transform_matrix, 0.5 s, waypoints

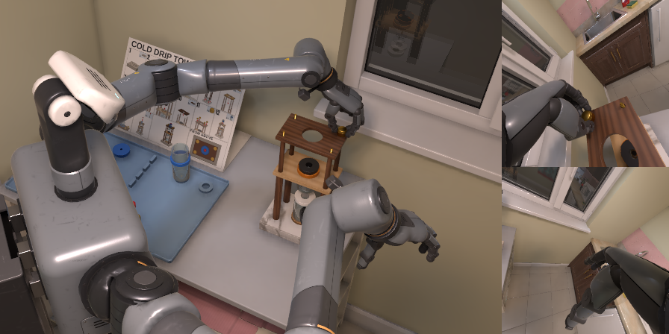R 542 -224 1338, 0 0 -100, 100 0 0, 96, tips 17 -13 122, 29 106 123, 6 107 125, -18 107 121. L 732 257 1158, 0 2 -100, -82 57 1, 16, tips 17 -31 123, 25 -66 125, 6 -63 124, -13 -41 59. Base. Camera -14 -780 2315, 30 62 -72, 91 -40 3
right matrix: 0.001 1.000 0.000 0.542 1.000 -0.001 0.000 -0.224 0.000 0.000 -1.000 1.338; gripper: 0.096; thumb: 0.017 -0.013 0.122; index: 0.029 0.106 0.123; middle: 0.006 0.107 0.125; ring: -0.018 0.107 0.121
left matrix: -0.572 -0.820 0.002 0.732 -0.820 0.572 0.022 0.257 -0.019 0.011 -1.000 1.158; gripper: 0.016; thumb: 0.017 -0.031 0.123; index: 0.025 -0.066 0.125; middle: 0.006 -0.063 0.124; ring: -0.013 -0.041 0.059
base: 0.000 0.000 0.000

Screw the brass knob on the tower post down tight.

left matrix: -0.683 -0.730 0.004 0.732 -0.730 0.683 0.010 0.256 -0.010 0.004 -1.000 1.160; gripper: 0.001; thumb: 0.017 -0.040 0.121; index: 0.024 -0.058 0.123; middle: 0.006 -0.059 0.122; ring: -0.013 -0.041 0.058
